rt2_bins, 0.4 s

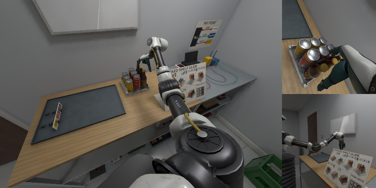R 583 -530 213, 4 -3 -100, 94 34 3, 96, tips 15 -12 123, 23 105 124, 6 102 126, -10 40 66, -22 39 60. Base. Head -40 43. Camera 71 -59 602, 54 -47 -70, -64 -77 2

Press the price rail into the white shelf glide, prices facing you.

0 128 127 128 128 128 128 0 128 128 128 128 128 128 128 128 128 128 128 128 128 128 128 128 130 131 128 128
